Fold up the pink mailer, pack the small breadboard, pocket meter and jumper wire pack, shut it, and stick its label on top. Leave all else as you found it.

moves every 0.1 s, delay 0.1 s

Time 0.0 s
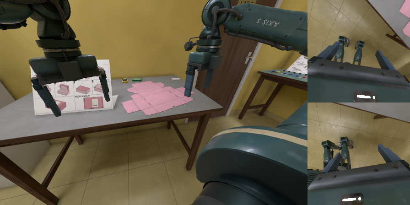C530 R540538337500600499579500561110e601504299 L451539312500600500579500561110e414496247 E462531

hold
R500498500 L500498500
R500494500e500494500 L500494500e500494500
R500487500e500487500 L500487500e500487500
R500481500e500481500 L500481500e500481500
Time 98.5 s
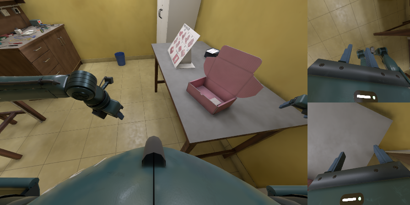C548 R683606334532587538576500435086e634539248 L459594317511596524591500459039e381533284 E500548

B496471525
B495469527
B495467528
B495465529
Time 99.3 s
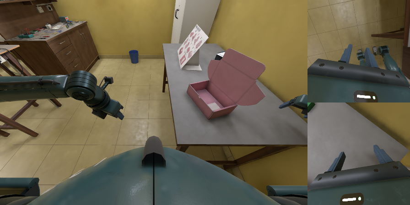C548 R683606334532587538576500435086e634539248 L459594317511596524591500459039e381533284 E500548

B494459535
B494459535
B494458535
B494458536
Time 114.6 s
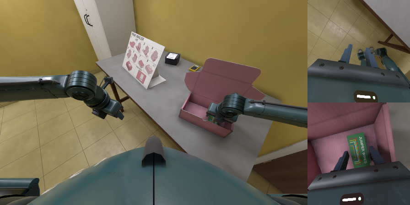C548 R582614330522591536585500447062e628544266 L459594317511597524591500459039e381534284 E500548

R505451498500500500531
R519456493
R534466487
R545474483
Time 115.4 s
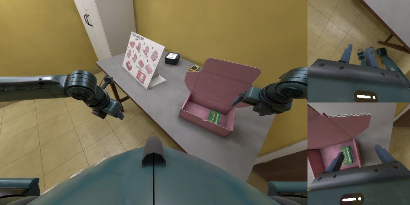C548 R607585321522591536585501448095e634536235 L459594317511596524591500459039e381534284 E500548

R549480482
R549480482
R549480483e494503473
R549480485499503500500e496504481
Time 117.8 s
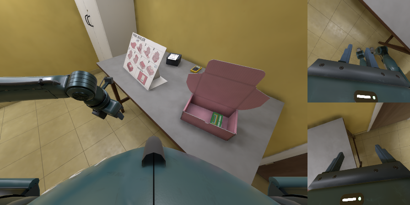C547 R681556308529593524562500422095e633535235 L459594317511596524591500459039e380534286 E500548

B537522506
B542525506
B547528507
B552531508
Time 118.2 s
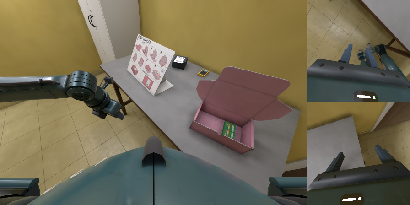C547 R681556308529593524562500422095e632535236 L459594317511596524591500459039e379534287 E500548

B555533509
B558535509
B561536510
B563537510
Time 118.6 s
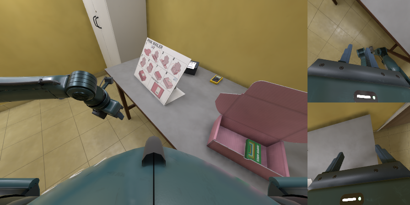C547 R681556308529593524562500422095e632535237 L459594317511596524591500459039e379534287 E500548

B564538510
B564539510
B564539510
B564538510
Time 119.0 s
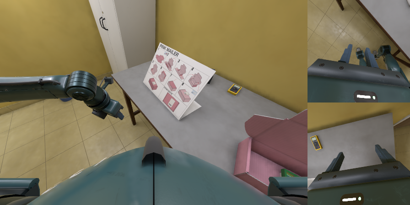C548 R681556308529593524562500422095e632535237 L459594317511597524591500459039e379534287 E500548

B562537510
B560536510
B557534509
R500500499 B554532508
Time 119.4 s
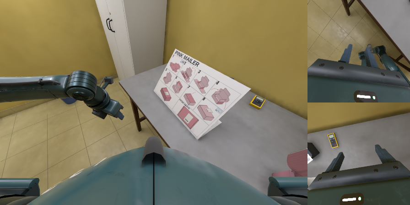C548 R681556308529593524562500422095e632535237 L459594317511597524591500459039e379534287 E500548

B550529508
B545527507
B540524506
B534521505
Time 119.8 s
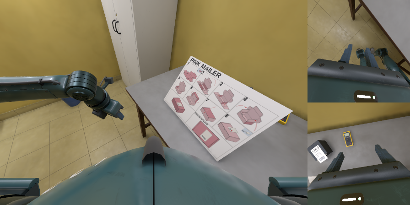C548 R681556308529593523562500422095e633535235 L459594317511597524591500459039e380534286 E500548

B529517505
B523513504
B516509503
B509506501
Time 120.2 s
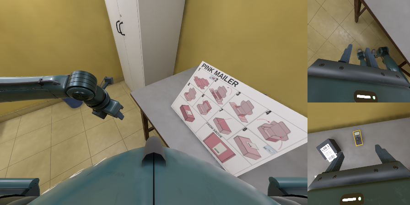C548 R681556308529593523562500422095e634535234 L459594317511597524591500459039e381534284 E500548

hold
hold
hold
hold
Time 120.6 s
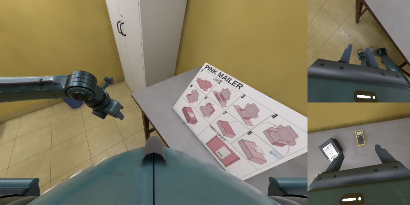C548 R681556308529593524562500422095e634535233 L459594317511596524591500459039e381534284 E500548

hold
R504516502
R508533505
R512547507
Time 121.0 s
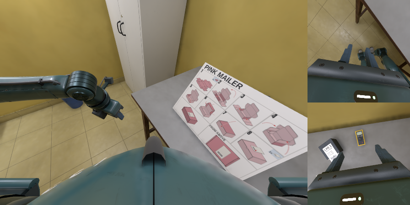C548 R682560309529593523562500422095e634535232 L459594317511596524591500459039e381534284 E500548

R512552509
R513555509
R513556509
R513556509
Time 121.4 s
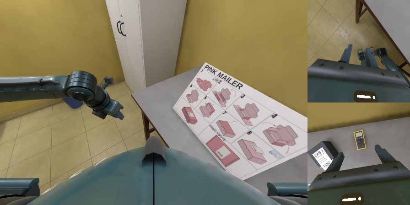C548 R687582312529593523562500422095e634536235 L459594317511596524591500459039e381534284 E500548

R512554509
R511546508
R509535506
R505519504
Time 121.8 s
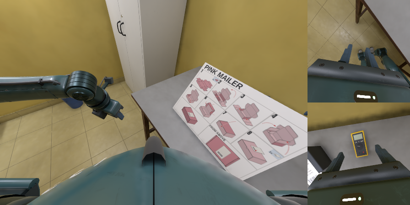C548 R692603315529593523562500422095e634538243 L459594317511596524591500459039e381534284 E500548

hold
R499500500
R499500500
hold
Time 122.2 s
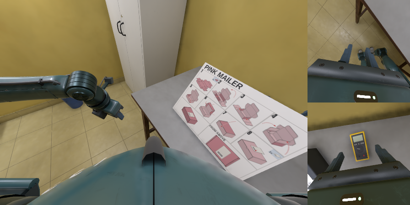C548 R693606316529593524562500422095e634538244 L459594317511596524591500459039e381534284 E500548

hold
R501513500
R502526501500499500500
R503532502500498500500
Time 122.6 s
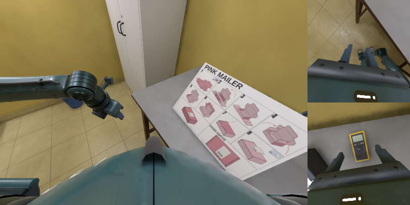C548 R694611316529593524562500422095e634540246 L459594317511596524591500459039e381534284 E500548

R503529502
R503522501
R502515502500500500460
R501508501500500500460
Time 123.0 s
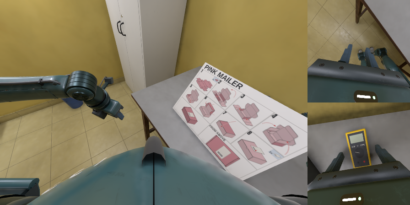C548 R695621317529593524563500423091e633543251 L459594317511596524591500459039e381534284 E500548

R500503500500500500460
R500500500500500500460
R500500500500500500460
R500500500500500500460
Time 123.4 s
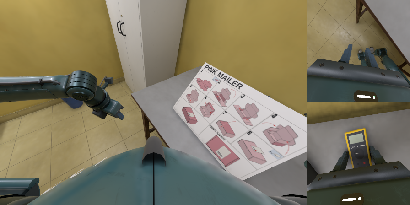C548 R695622317529593524563500423058e632543251 L459594317511596524591500459039e381534284 E500548

R500500500500500500490
R500500500500500500490
R500498500500500500490
R500486500
R500471500
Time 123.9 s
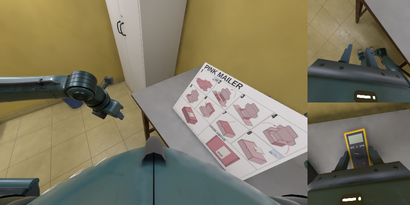C548 R695620317529593524564500423057e633543250 L459594317511597524591500459039e381534284 E500548

R500454500
R498444499
R497438498
R496438497
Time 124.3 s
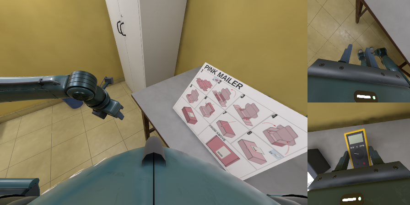C548 R694598317529593524564500423057e634538243 L459594317511597524591500459039e381534284 E500548

R496438498
R496438498
R496438498
R495439498
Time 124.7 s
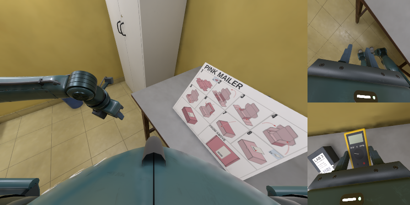C548 R692572315529593524564500423057e634535241 L459594317511597524591500459039e381534284 E500548

R495439498
R496441498e497490520
R496449499e496487520
R496460499e497487518
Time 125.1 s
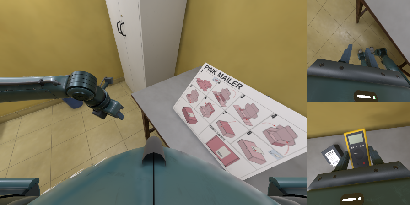C548 R691549314529593524564500423057e633532248 L459595317511596524591500459039e381534284 E500548

R498478500e498491511
R499492500
hold
hold
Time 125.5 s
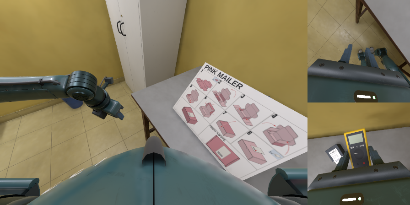C548 R690542314529593524564500423057e633530250 L459594317511596524591500459039e381534284 E500548

R500500501
hold
B499500499
B493498496
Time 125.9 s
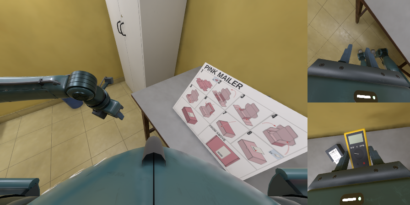C548 R690543314529593524564500423057e633530250 L459594317511597524591500459039e381534284 E500548

B481494489
B468489480
B455486472
B446484466
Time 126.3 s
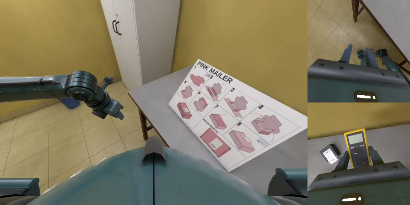C548 R690543314529593524564500423057e633529250 L459594317511597524591500459039e381534284 E500548

B440482463
B438481462
B439482462
B444483465
